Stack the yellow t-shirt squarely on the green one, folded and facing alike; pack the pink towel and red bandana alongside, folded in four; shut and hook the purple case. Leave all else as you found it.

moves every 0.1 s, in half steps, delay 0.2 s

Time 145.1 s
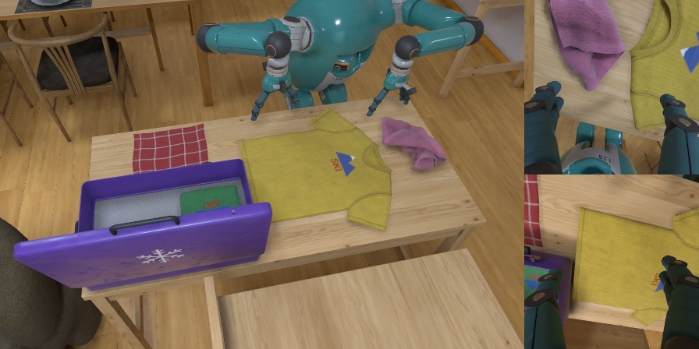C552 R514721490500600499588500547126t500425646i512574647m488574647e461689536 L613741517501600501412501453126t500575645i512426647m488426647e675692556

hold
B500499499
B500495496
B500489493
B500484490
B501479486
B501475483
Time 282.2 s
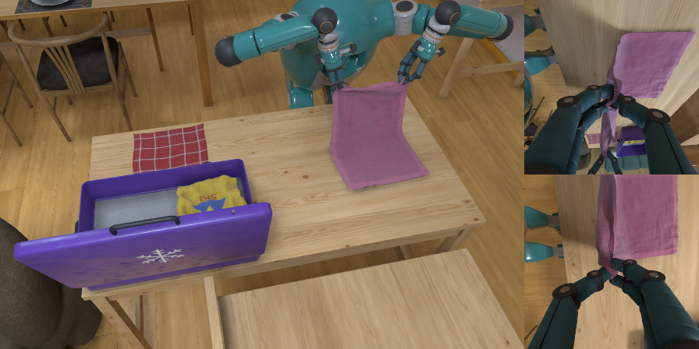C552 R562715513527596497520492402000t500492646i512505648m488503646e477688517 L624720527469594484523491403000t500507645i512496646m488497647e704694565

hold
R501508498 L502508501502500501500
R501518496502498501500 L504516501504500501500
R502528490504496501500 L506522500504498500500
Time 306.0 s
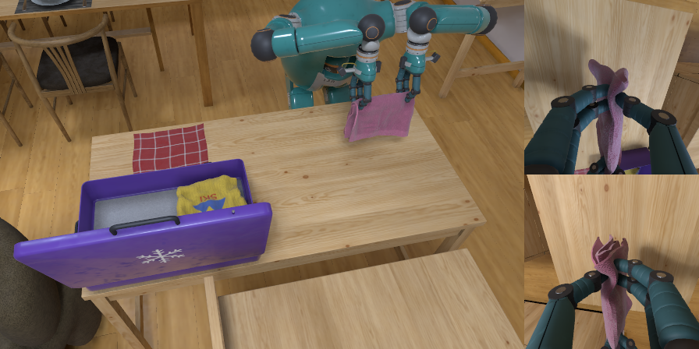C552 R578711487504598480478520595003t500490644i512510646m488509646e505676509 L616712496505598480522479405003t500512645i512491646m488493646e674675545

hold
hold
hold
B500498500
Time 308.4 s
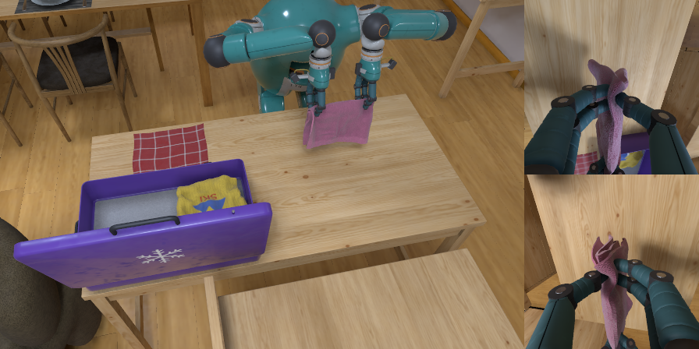C552 R542711478504598480479520596003t500490644i512510646m488509646e471676501 L580712487505598480522479405003t500512645i512491646m488493646e640675536

B501464500
B501463500
B500462499
B500461500
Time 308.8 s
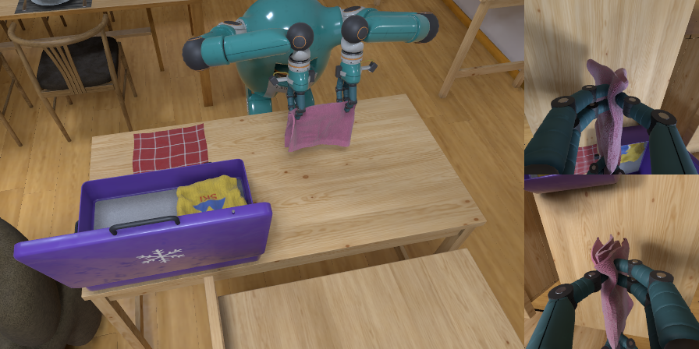C552 R527710474504598480479520596003t500490644i512510646m488509646e457676497 L566712483505598480522479405003t500512645i512491646m488493646e625675533

B500461500
B501460500
B501460500
B500459500
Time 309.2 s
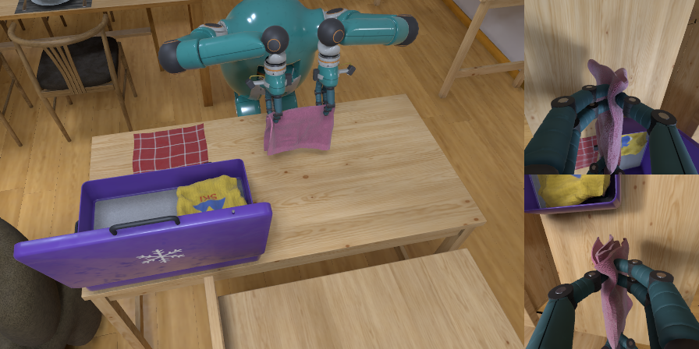C552 R511710470504598480479520596003t500490644i512510646m488509646e440676493 L549712479505598480522479405003t500512645i512491646m488493646e609675529

B500459500
B500459500
B501459500
B501459500
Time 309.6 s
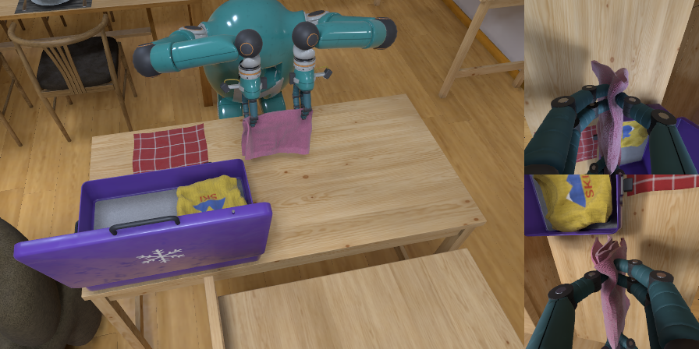C552 R493710466504598480479520596003t500490644i512510646m488509646e423676489 L532712475505598480522479405003t500512645i512491646m488493646e592675525

B501459500
B500459500
B500459500
B500460499
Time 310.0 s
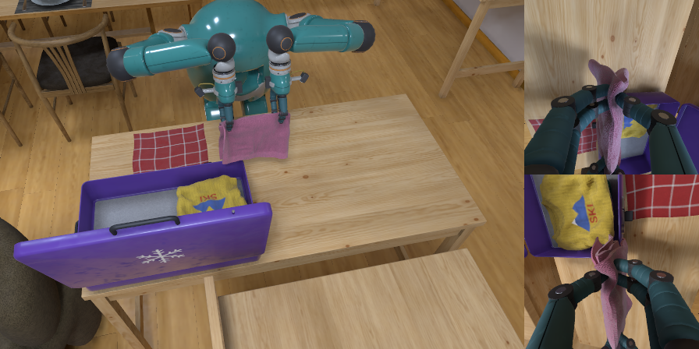C552 R476711462504598480479520596003t500490644i512510646m488509646e406676485 L515712470505598480522479405003t500512645i512491646m488493646e575675520

B500460499
B501461500
B501462501
B500463500
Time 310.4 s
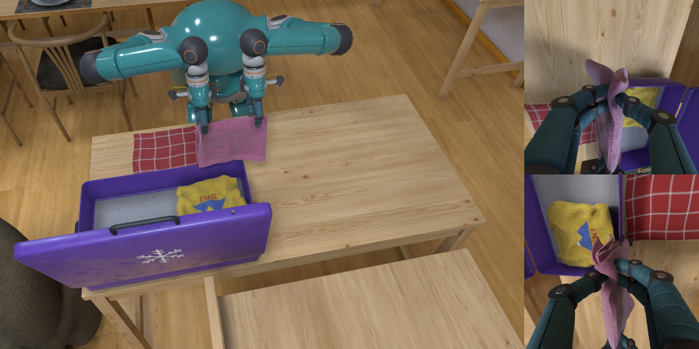C552 R459711458504598480479520596003t500490644i512510646m488509646e389676481 L498712466505598480522479405003t500512645i512491646m488493646e558675516

B500463500
B500464500
B501465500
B501467500
